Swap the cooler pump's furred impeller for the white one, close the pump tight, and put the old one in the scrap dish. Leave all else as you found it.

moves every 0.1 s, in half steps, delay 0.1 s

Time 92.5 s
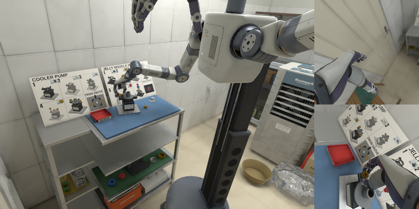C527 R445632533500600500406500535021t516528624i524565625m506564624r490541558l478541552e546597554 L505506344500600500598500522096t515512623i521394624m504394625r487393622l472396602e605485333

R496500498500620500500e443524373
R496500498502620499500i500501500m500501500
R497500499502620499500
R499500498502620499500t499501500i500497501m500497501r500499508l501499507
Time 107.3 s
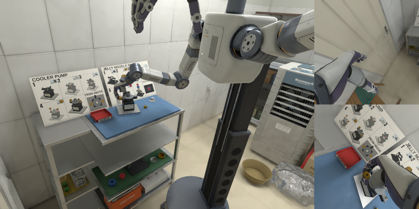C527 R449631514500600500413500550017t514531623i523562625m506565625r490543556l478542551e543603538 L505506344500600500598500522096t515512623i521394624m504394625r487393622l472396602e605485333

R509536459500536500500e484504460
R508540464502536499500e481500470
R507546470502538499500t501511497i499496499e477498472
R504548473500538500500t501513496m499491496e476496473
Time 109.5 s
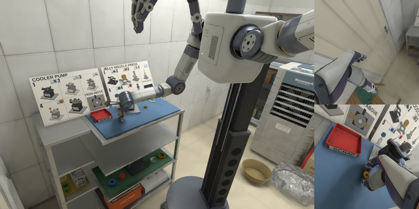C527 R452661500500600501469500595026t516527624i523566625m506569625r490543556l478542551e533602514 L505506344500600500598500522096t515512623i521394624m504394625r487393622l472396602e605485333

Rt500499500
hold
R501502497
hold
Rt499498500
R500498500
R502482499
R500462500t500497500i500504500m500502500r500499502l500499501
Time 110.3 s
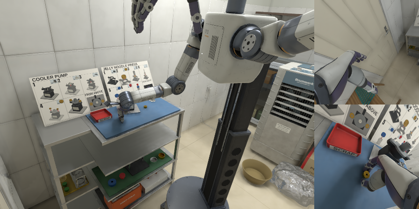C527 R452661500500600501469500595028t515525623i523567625m506569625r490543556l478542551e533602514 L505506344500600500598500522096t515512623i521394624m504394625r487393622l472396602e605485333

R500432504t500497501m500503500r501497503l501497503
R501410509t500497501i501504501r500498506l500499504
R502398522r500499504l500499503e494498528
R504394536i500502500r500500503l501499505
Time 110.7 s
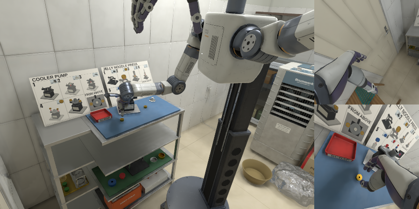C527 R452646501500600500469500595035t515522624i524571625m506572625r490540560l478540554e534603515 L505506344500600500598500522096t515512623i521394624m504394625r487393622l472396602e605485333

R508398557i500501500r500500502
R510410572r500500502l501500504
R515426590r500500502l500500502
R517444601r500500502e519500549
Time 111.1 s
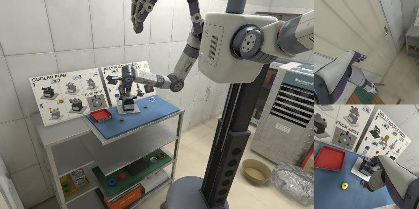C527 R454626513500600500469500595036t515521624i524572625m506572625r490540563l479539559e533602524 L505506344500600500598500522096t515512623i521394624m504394625r487393622l472396602e605485333

R516470604r500500502e533506529
R514494593r500500502e537510517
R511512569e531508516
R507520541
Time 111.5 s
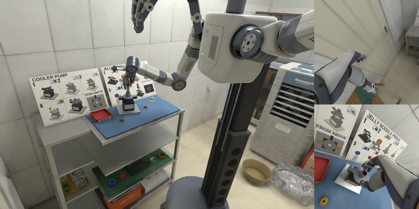C527 R457621533500600500469500595036t515521624i524572625m506572625r490540566l479539559e538603531 L505506344500600500598500522096t515512623i521394624m504394625r487393622l472396602e605485333

R502516518
hold
hold
hold
R500508500
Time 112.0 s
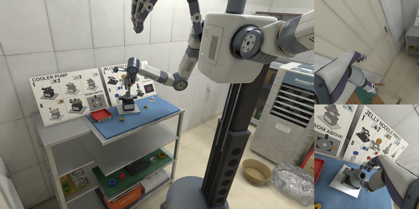C527 R458624536500600500469500595036t515521624i524572625m506572625r490540566l479539559e541603533 L505506344500600500598500522096t515512623i521394624m504394625r487393622l472396602e605485333

R498518501
R498524501
R500524500
R500524500
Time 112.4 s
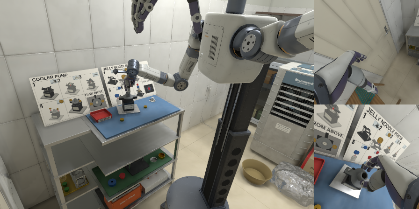C527 R457627537500600501469500595036t515521624i524572625m506572625r490540566l479539559e542604533 L505506344500600500598500522096t515512623i521394624m504394625r487393622l472396602e605485333

R500520500t500505500i500495500m500495500
R500512500
R500506500t500505500i500495500m500495500
Rt500505500i500496500m500496500
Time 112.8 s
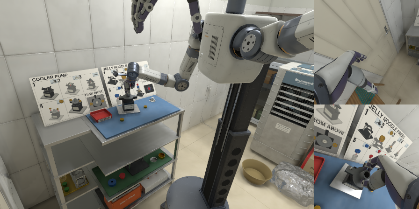C527 R457631537500600501469500595028t515525624i524568625m506568625r490540566l479539559e543604532 L505506344500600500598500522096t515512623i521394624m504394625r487393622l472396602e605485333

Rt500505499m500498499
Rt501513496i499494498m500495498r500500497l500501498
Rt502520493i498491497m500491496l501500497
Ri498491497r500500497l501501497
R500492500t500513497i499493498m500493498r500500497l501501497
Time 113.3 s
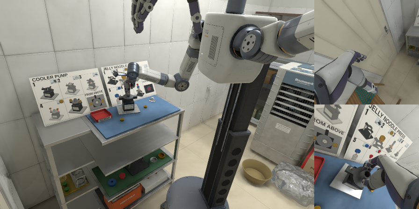C527 R457631537500600501469500595023t516528624i524566625m506567625r490540564l479539558e543604532 L505506344500600500598500522096t515512623i521394624m504394625r487393622l472396602e605485333

R500476500r500500497
R506456494r500500497l500500498
R514440484r500500497l500500498
R530446462e500500493
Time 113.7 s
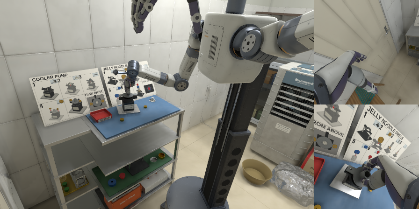C527 R458627536500600501469500595023t515528624i524566625m506566625r490540560l479540555e542604532 L505506344500600500598500522096t515512623i521394624m504394625r487393622l472396602e605485333

R550470437t501515496m499492497r500501498l500501498
R565502423t502517495i499492498m499491497r500501498l500501498
R567530422t502519494i499491497m499490496
R559554429t502520493i499490497m500490496r500501499l500501499
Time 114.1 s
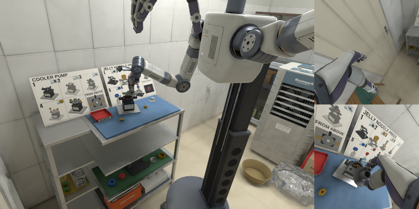C527 R467620525500600501469499595023t515528624i524566625m506566625r490541558l479541552e546605528 L505506344500600500598500522096t515512623i521394624m504394625r487393622l472396602e605485333

R550574440t501513496i499494498m500493497l500501499
R542590450i499494499m500493498r499501499
R530598465r499501499
R520598475r499501499e535502495
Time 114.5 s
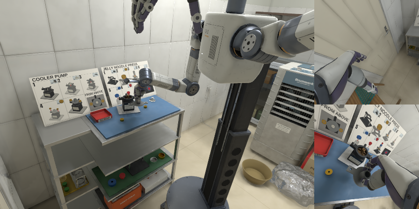C527 R477634512500600501469499595023t515528624i524565625m506566625r490542557l478542551e559607522 L505506344500600500598500522096t515512623i521394624m504394625r487393622l472396602e605485333

R512590485t502516496i499492498m500492497r500501500
R506574494t502518495m500491497r500501500
R503556498t502520494i498490497m500490496
R501534502
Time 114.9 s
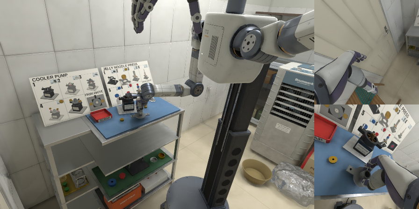C527 R481652509501600501469499595022t515528624i524565625m506566625r490543556l478542551e564607520 L505506344500600500598500522096t515512623i521394624m504394625r487393622l472396602e605485333

R500518500
R500508500t501510497i499495498m500495498
R500504500t500501500i501500500m500500501
R500502500t500498500i501502500m500502500
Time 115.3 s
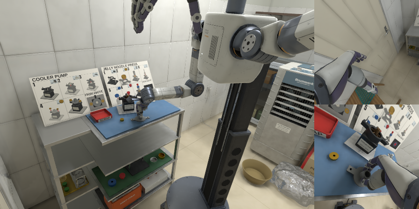C527 R481657509500600501469500595022t515528624i524565625m506566625r490543556l478542551e564607520 L505506344500600500598500522096t515512623i521394624m504394625r487393622l472396602e605485333

R500502500t500496500i500504500m500504500
Rt500495500i500506500m500506500r500499502l500499501
Rt500495500i499505500m500504500r500500504l501497503
Rt500497500r500499503l500498504
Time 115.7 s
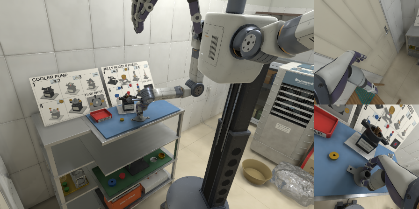C527 R481658509500600501469500595031t515524624i524569625m506570625r490543556l478542551e564607520 L505506344500600500598500522096t515512623i521394624m504394625r487393622l472396602e605485333

R500496500r500498506l501499506
R500482500r500498505l501499505
R500464500t500505500i500496500m500495500r500499506l501499505
R498442504r500500503
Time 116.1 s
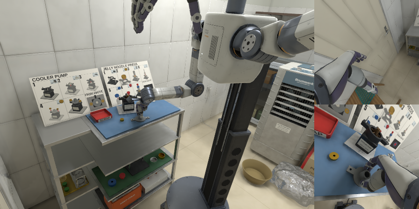C527 R481656509500600501469500595036t515521624i524572625m506572625r490540563l479539557e564607520 L505506344500600500598500522096t515512623i521394624m504394625r487393622l472396602e605485333

R494422509i500496500m500495500l500500501e486500511
R484408520t500503500i500496500m500497500
R473406532t500504499i500498499m500498499
R459414547t500502500i500498500m500499500
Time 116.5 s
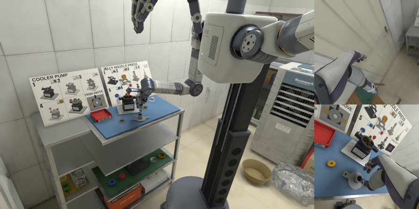C527 R479642511500600500469500595026t515526624i524567625m506567625r490540566l479539560e562607522 L505506344500600500598500522096t515512623i521394624m504394625r487393622l472396602e605485333

R449426561t500505499i500498500m500497499r500500499l500500499
R439448572t500500501i500499501m500500501r500500501l500501500e440490536
R433468578t500506499i500498499m500497499r500500499l500500499e442486539
R437492576t500498500i500501500m500501500r500500501l500500501e453486534
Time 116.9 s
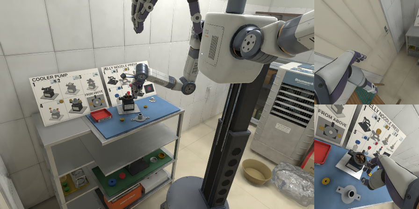C527 R469626522500600500469500595019t515530624i524565625m506564625r490540566l478539559e550606526 L505506344500600500598500522096t515512623i521394624m504394625r487393622l472396602e605485333

R446508565t500498500i500501500e468490528
R464522544t500496501
R480526525l501500500
R494520509
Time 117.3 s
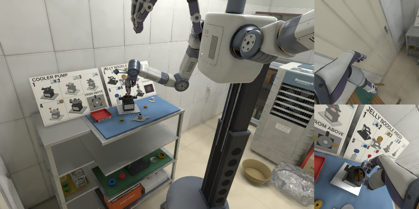C527 R458627535501600500469500595021t515529624i524566625m506565625r490540566l478539560e543604532 L505506344500600500598500522096t515512623i521394624m504394625r487393622l472396602e605485333

hold
R500500500
hold
hold
R498506501
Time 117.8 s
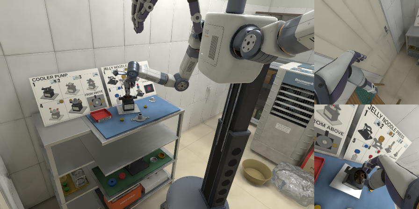C527 R457629536500600501469500595022t515528624i524566625m506565625r490540566l479539560e543604532 L505506344500600500598500522096t515512623i521394624m504394625r487393622l472396602e605485333

R498514501500498500500
R500520500
R500520500
R500516500
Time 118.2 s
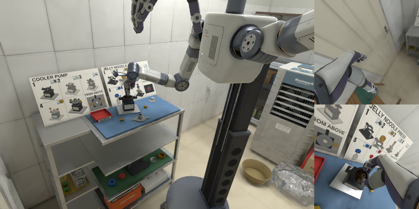C527 R457632537501600501468500595022t515528624i524566625m506565625r490540566l479539560e544604532 L505506344500600500598500522096t515512623i521394624m504394625r487393622l472396602e605485333

R500514500t500505500i500496500m500496500
R500510500
R500506500t500505500i500496500m500496500
Rt500505500i500496500m500496500
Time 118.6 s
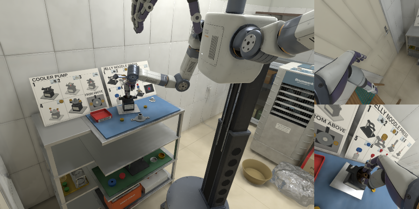C527 R457635537501600501468500595016t515531624i524563625m506562625r490540566l479539560e544604532 L505506344500600500598500522096t515512623i521394624m504394625r487393622l472396602e605485333

Rt500499500i500496500m500496500
Rt500503499i500500499m501500500r500500499
Rt501508497i499499499m500499499r500500498l500500498
Rt501515495i499496498m500497497r500500497l500500497
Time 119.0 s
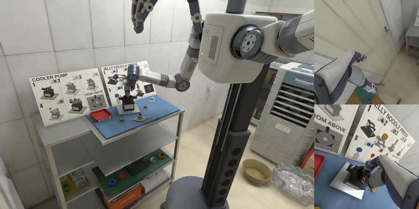C527 R457635537500600501468500595011t515533625i524559625m506559625r490540566l479539560e545604532 L505506344500600500598500522096t515512623i521394624m504394625r487393622l472396602e605485333

R500490500t501516494i499494498m499495497r500500497l501500497
R498474501t501515495m500495498r500500497l501500497
R492456498500498500500i499494498r500500497
R481442488500492500500r500500497l500500498
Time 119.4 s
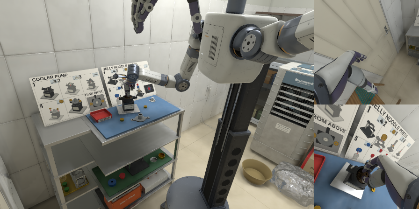C527 R457633536500600501468500595007t515536623i523559624m506559624r490540563l479539556e544604532 L505506344500600500598500522096t515512623i521394624m504394625r487393622l472396602e605485333

R457444473500484500500r500500497l500500498
R431464454500476500500i499493498l500500498e436482493
R414488443500472500500r500501497l500501498
R408504440500470500500
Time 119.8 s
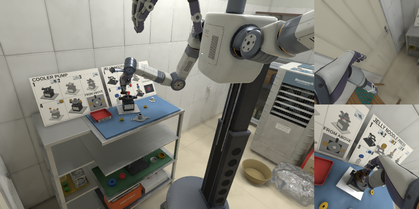C527 R449623531500600500459500591007t515537623i523559625m506559624r490540559l479539554e535602531 L505506344500600500598500522096t515512623i521394624m504394625r487393622l472396602e605485333

R410518441500470500500
R413532441498470501500t501512496r500501499l500501499
R420548444498470501500
R426564447498468501500e457476492
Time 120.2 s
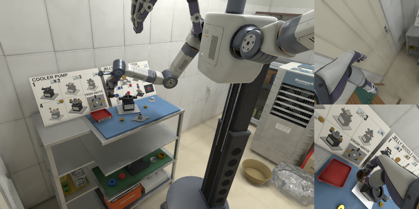C527 R431626519501600501441500581007t515537623i524559625m506559624r490541557l479540552e522597526 L505506344500600500598500522096t515512623i521394624m504394625r487393622l472396602e605485333

R438576459499470503500r499501499l500501499e464476506
R458580475499474503500e478484507
R477572486498480501500e493496500
R491558494498484501500e500502500
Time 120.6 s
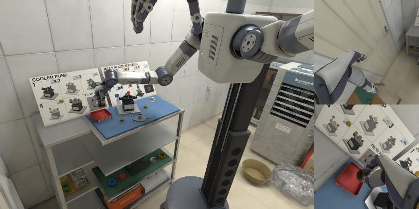C527 R418640511501600501426500567007t515537623i524559625m506559624r490542556l478542551e514592525 L505506344500600500598500522096t515512623i521394624m504394625r487393622l472396602e605485333

R498538497498490501500
R502518499
hold
hold
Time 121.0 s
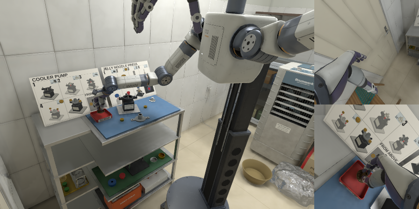C527 R417648510501600500421500561007t515537623i524559625m506559624r490542556l478542551e514592524 L505506344500600500598500522096t515512623i521394624m504394625r487393622l472396602e605485333

hold
R500516500
R500530500
R500538500
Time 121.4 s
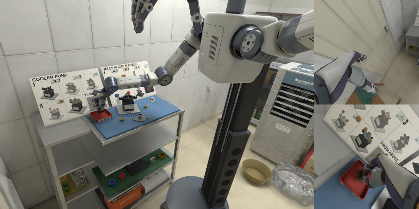C527 R417650510500600500421500561007t515537623i524559625m506559624r490542556l478542551e514593524 L505506344500600500598500522096t515512623i521394624m504394625r487393622l472396602e605485333

R499534498
R499524498
R500512500501498502500t501509497i499494498m500495498r500501500
R500506500t500503499i500498499m500498499
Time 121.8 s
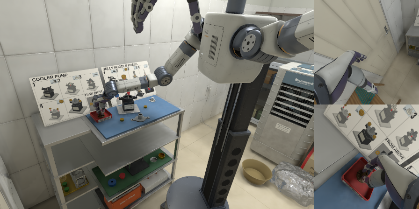C527 R417656510500600500421500561007t515537623i524559625m506559624r490542556l478542551e514592522 L505506344500600500598500522096t515512623i521394624m504394625r487393622l472396602e605485333

R501504502t500499500i500501500m500501500r500499500
Rt500497500i500504500m500503500r500499500
Rt500497500i500504500m500504500
Ri500503500
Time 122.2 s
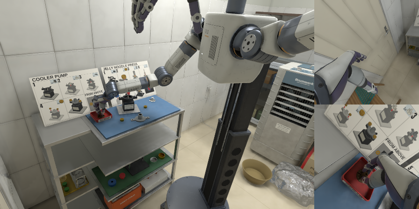C527 R417657510500600501420499560012t515534624i524561625m507561624r490542556l478542551e514593522 L505506344500600500598500522096t515512623i521394624m504394625r487393622l472396602e605485333

Rt500497500m500502500r500499502l500499502
Rt500497501i500501501m500502501r500499504l500499503
R500492500t500497501i500501501l501497504
R500476500r500499506l501499505
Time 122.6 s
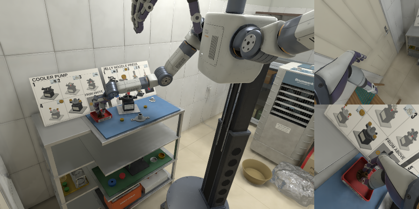C527 R417657510500600501420499560019t515530624i524564625m507564625r490541559l478541553e514593522 L505506344500600500598500522096t515512623i521394624m504394625r487393622l472396602e605485333

R501452502500502500500t500499500i500501500
R505430504500506500500t500499500r500500504l500500503
R515414512500510500500r500500502
R530410526499514498500r500500502l500500502
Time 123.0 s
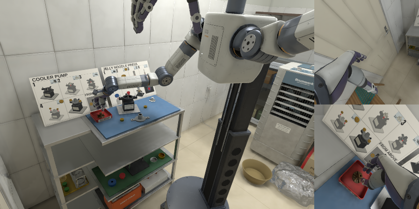C527 R417646511499600501422499562021t515529624i524565625m507565625r490540564l478539558e515593524 L505506344500600500598500522096t515512623i521394624m504394625r487393622l472396602e605485333

R550418542499514498500
R566434555499514498500e543516553
R576454563502514499500e551516558
R581466572502514499500
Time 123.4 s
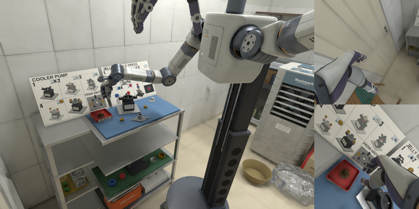C527 R428630519499600500428500570021t515529624i524565625m507565625r490540566l478539559e521596531 L505506344500600500598500522096t515512623i521394624m504394625r487393622l472396602e605485333

R583478571499514498500
R584486572499514498500
R584492572502514499500
R587494573502514499500
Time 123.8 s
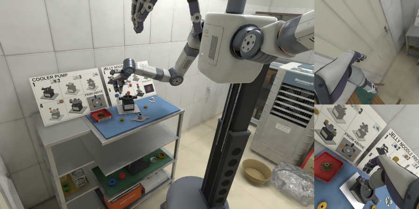C527 R445626534499600500435500576021t515529624i524565625m507565625r490540566l478539559e535599543 L505506344500600500598500522096t515512623i521394624m504394625r487393622l472396602e605485333

R588496575499516498500e580498548
R584500572499514498500e581494546
R585504574502514499500e583490542
R586506571502514499500e586490535
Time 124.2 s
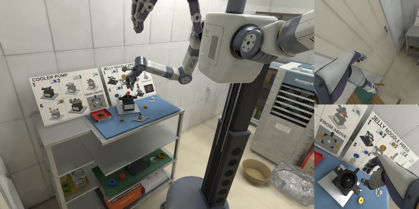C527 R462625549500600500443500583021t515529624i524565625m507565625r490540566l478539559e551599552 L505506344500600500598500522096t515512623i521394624m504394625r487393622l472396602e605485333

R584508572500514500500e589486529
R583512571500514500500e589482521
R583520571500514500500e589478517
R583528571501514497500
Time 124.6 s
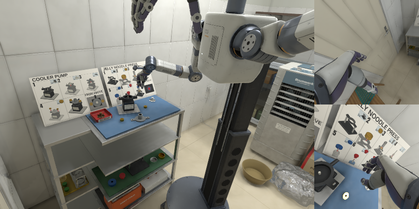C527 R480627564500600500452500588021t515529624i524565625m507565625r490540566l478539559e570596558 L505506344500600500598500522096t515512623i521394624m504394625r487393622l472396602e605485333

R578540567501514497500
R572554561500514500500
R559570548500514500500
R540580534500514500500e533498481
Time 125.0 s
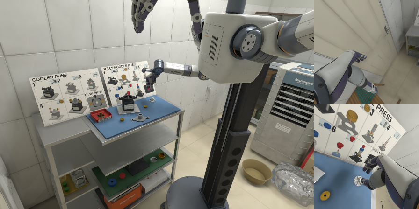C527 R495637577500600500461500592021t515529624i524565625m507565625r490540566l478539559e587592559 L505506344500600500598500522096t515512623i521394624m504394625r487393622l472396602e605485333

R523578521502512499500e513506483
R511566510502508499500e500510481
R502544503501506502500e498510485
R500520500
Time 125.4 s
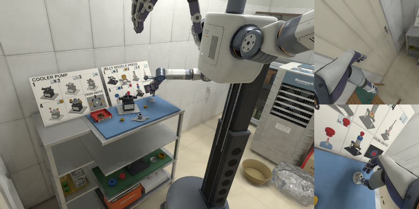C527 R500651580501600500468500595021t515529624i524565625m507565625r490540566l478539559e591593555 L505506344500600500598500522096t515512623i521394624m504394625r487393622l472396602e605485333

hold
hold
hold
R502508499
